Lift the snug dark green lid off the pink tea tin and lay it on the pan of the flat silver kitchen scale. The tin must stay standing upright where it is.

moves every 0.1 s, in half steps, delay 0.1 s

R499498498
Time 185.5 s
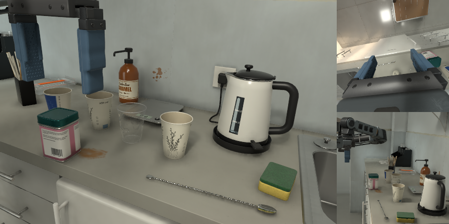C521 R463518330500600500409500542094e428481408

R501508504503506500500e496492501
R505524512508512501500e491480502
R508542522514520501500e494484499
R512554529518528503500e496478495
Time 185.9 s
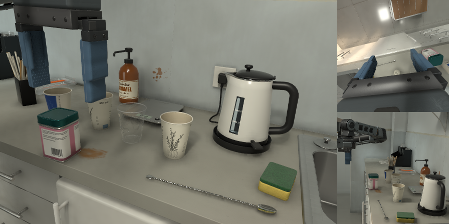C521 R464522332500600505412498547094e427479409

R513558534518534506500e497484497
R509556536516534507500e503504497
R508556538515534508500e506520501
R507554536515534511500
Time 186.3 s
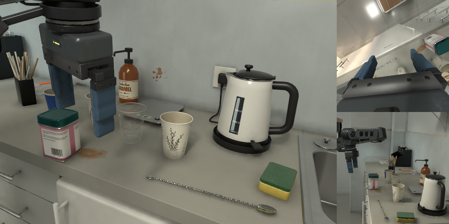C521 R466535339497598517426486566094e427477408

R502550537512534514500e501510502
R501546538510534515500e497486497
R501542541510532518500e499490498
R498538541508532519500
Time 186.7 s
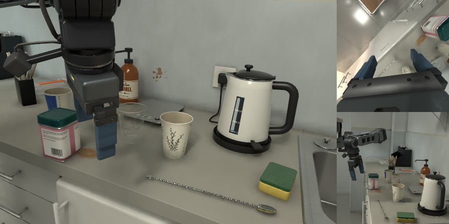C521 R467546348492596527447473581094e427479408

R495534541505532519500
R492532540504530520500
R491528542504530523500
R488526541502528527500e497488500
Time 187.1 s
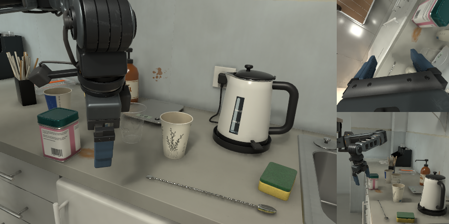C521 R467554357485593533472464589094e426482410

R485522541499526527500e498474494
R485518541499526527500
R481516542496524529500
R479512541494522531500
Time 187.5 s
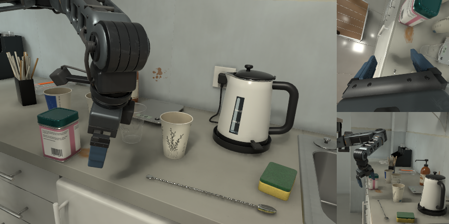C521 R464560366473589537498461592094e426480410

R479510541492520530500e496494501
R476508540493518532500e499478496
R474504540491516533500e497490500
R472502539488512533500e495502504
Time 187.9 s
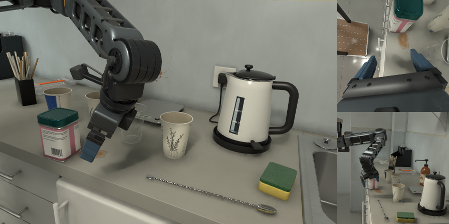C521 R459562375457583537520469593094e425480410

R471502540487510534500e499492498
R470502538487508534500e503496497
R470502536487504534500e500510503
R470502533486502533500e500512503
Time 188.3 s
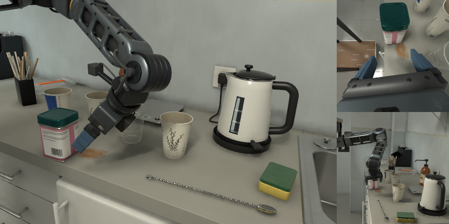C521 R453563384440573532532485593094e424479411

R473500527487502529500e509506495
R480496519492500522500e509494492
R488496510496500514500e508496494
R494498502
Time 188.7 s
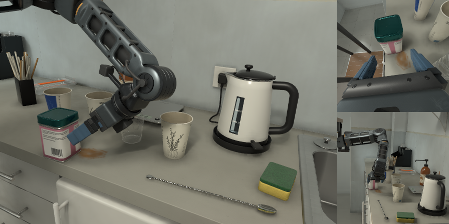C521 R449564389426562527534500594094e425480410

hold
hold
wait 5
R499494498
R497494497
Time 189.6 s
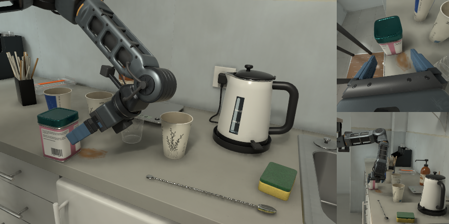C521 R448564389426561527535500594094e425480410

hold
hold
R497498500
R484502503501500502500
R467508507503500503500
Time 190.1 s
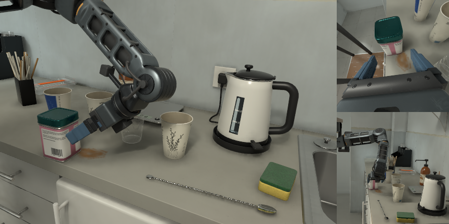C521 R448564389426561527535500594094e425480410

R446516514502500506500
R437522518502498509500e474508519
R439522517503498510500
R448516515504500507500
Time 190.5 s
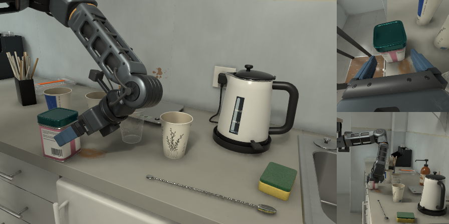C521 R438568392423558528534500594094e421482413

R461512512
R472508507
R486502502
R494498499
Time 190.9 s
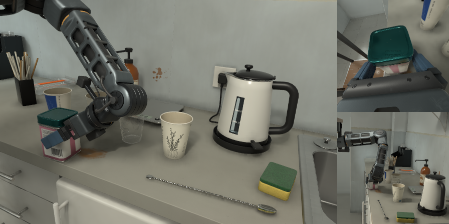C521 R430571395421555529534500594094e417483416

hold
R499496498500500500460
R499496498500500500460
R499498498500500500460
hold
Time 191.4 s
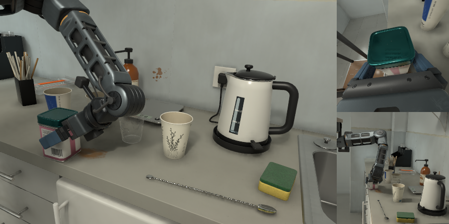C521 R429571395421555529534500594094e416483416

R499498498500500500460
R499496498500500500460
R499496498500500500490
R499496498500500500490
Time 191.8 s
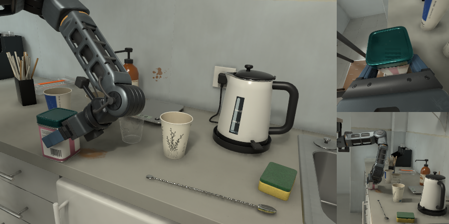C521 R429571395421555528534500594078e416483416

R499496498500500500490
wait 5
R503500497497500487500
R505502496491500474500e465480514
R505502496489500468500
R505500496489500468500
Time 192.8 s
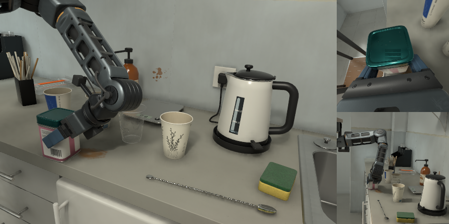C521 R430572395427563527534500594078e413481418

R506500495487498466500
R506498495489498468516
R505498496493500480500
hold
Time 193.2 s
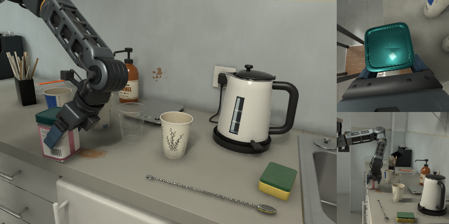C521 R431572395443580521534500594078e400477422

hold
hold
hold
R497492500e494488499
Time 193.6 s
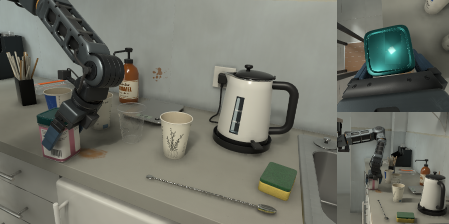C521 R431572395446582520534500594094e399477423

R490464501e480466498
R483436504e463468502
R480428504e446478511
R481438505
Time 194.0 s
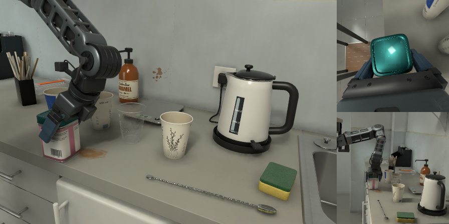C521 R429566395446582520534499594094e395472423

R488462502500500500500
R497484500
R499496498
hold
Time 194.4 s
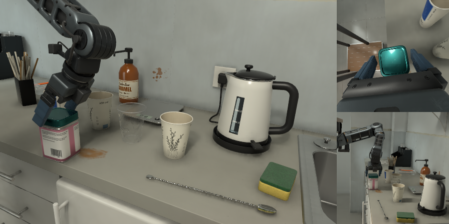C521 R427558396446582520534500594094e389469423

R499498498500500500460
R499496498500500500460
R499496498500500500460
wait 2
R500498497500500500460
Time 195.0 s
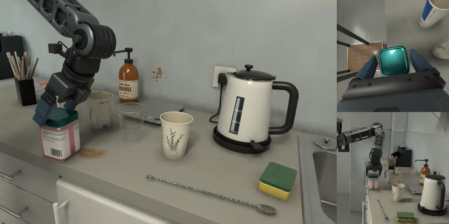C521 R427557396446582520534500594086e389469423

R500498497500500500490
R500498497500500500490
R499496498500500500490
R499488498
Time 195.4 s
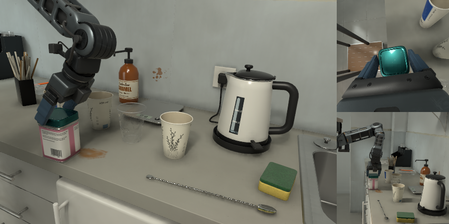C521 R427557396446582520534500594081e389469423

R499476498
R499464498
R499458498
R499470498
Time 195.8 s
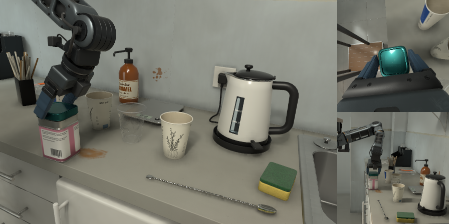C521 R427552396446582520534500594081e387466423

hold
hold
R500498497
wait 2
R519494526500504500500
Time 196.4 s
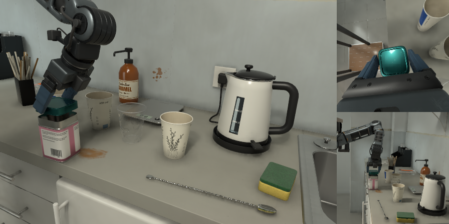C521 R427550396446582520534500594081e387464422

R542492556502510499500e510502499
R557490575502516499500e516502497
R562488584502518499500e519504497
R564488590502518499500e524510498
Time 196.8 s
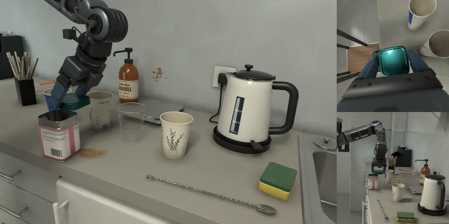C521 R435549406448582523540500592081e389465422

R566488591502520499500e527512498
R564490590503520500500e531516497
R564490590503518500500e536518496
R566492591502520499500e537520495
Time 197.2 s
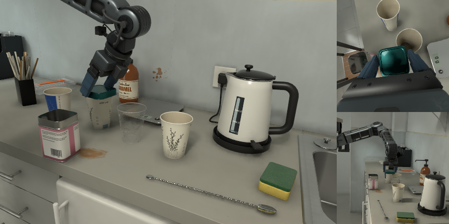C521 R448547425451582529552500586081e394468422

R566496591502520499500e539522494
R563502591503520500500e543528493
R563506591503520500500e545532491
R560512591502522499500e548538492
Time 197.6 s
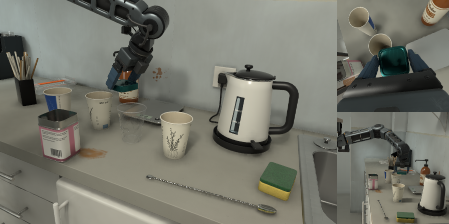C521 R462547445455582535562501578081e403473420

R560520591502524499500e548542489
R559528589502524499500e551550486
R557534588502524499500e556556482
R554544583502526499500
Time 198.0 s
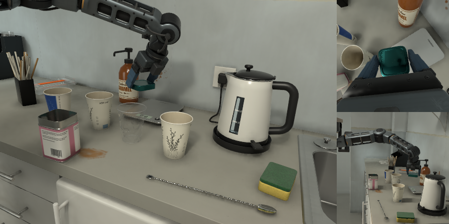C521 R475552464461582541574501568081e414482418

R550554578504526499500
R541568565504524499500
R531574547504520499500
R518568524504512499500
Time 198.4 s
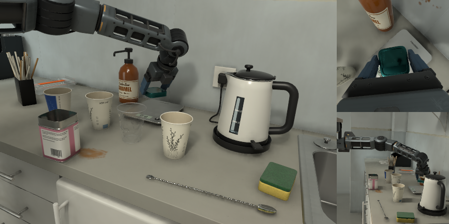C521 R486564480469582547584501554081e425497412

R505554506
R500536500
R499522498
R499508498
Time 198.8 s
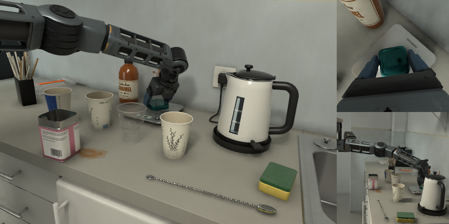C521 R488577484471582550587500550081e429507409

hold
hold
R499500498500502500514
hold
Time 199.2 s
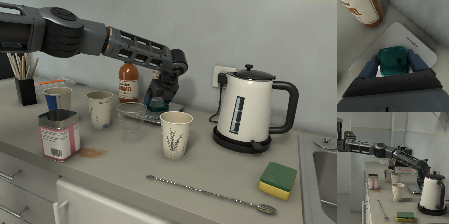C521 R488578484472582550587500550081e430508409

R497500497500500500500
hold
hold
hold
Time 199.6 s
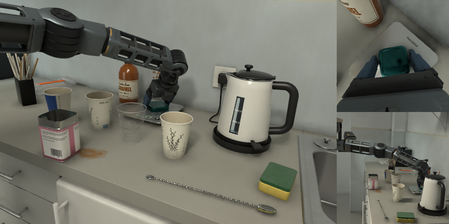C521 R488578484472582550587500550090e430508409

R499486498
R499470498
R500448497e494464505
R501428494e491450511
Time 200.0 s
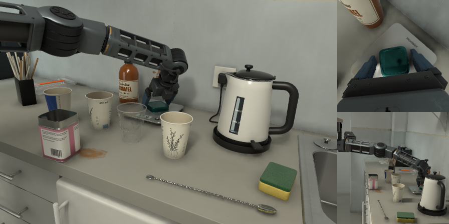C521 R488576484472582550587500549094e429507410

R502420483e485444510
R504426471e486448509
R506440464e491454505
R504460468
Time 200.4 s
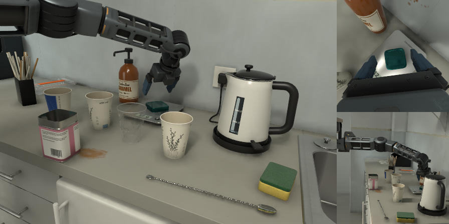C521 R489561480472582550587500549094e426495412

R502476477
hold
hold
hold
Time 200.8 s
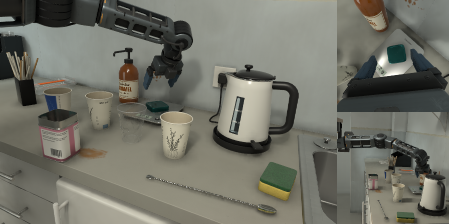C521 R490556476472582550587500549094e425490412

hold
hold
hold
hold
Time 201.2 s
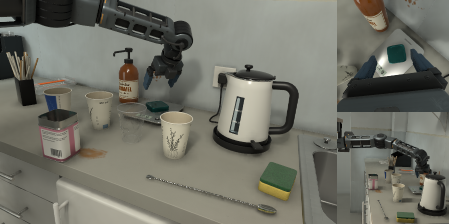C521 R490556476472582550587500549094e425490412

hold
hold
hold
hold
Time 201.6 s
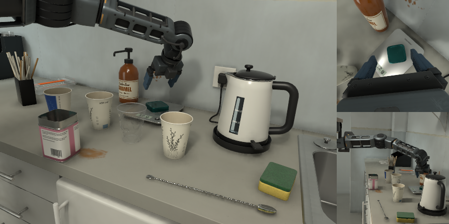C521 R490556476472582550587500549094e425490412

done
